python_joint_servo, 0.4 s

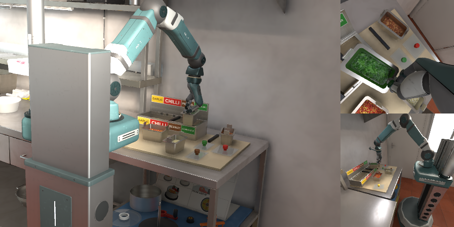R joints 7 38 91 57 78, 586 -26 958, -12 61 -78, 1 -79 -61, 0, tips 35 55 116, 21 46 119, 5 40 64. Torso joints 656. Base. Camera -958 -843 1395, 84 48 -25, 51 -86 5
arm.servo_j([0.119, 0.661, 1.583, 0.989, 1.366])
arm.gripper.move(0.000)
arm.move_thumb(0.035, 0.055, 0.116)
arm.move_index(0.021, 0.046, 0.119)
arm.move_middle(0.005, 0.040, 0.064)
torso.move(0.656)
base.move(0.000, 0.000, 0.000)

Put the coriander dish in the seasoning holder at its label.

arm.servo_j([0.073, 0.767, 1.387, 1.090, 1.646])
arm.move_thumb(0.015, 0.063, 0.112)
arm.move_index(0.019, 0.035, 0.111)
